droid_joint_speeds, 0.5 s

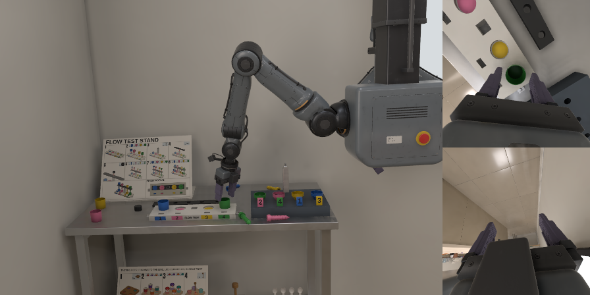R joints 127 -20 -108 117 -72 46 134, 214 -22 146, -11 -57 -81, 98 -18 0, 94. L joints 10 137 -73 131 -12 -3 -39, 184 600 72, 20 17 -96, 65 -76 0, 59. Torso joints 397. Camera -1440 618 606, 98 -1 -20, -2 -100 -5

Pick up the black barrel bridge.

[0.00, 0.00, 0.00, 0.00, 0.00, 0.00, 0.00, 0.00, -0.11, 0.01, 0.20, 0.05, -0.04, -0.33, 0.52, 0.26, 0.000]
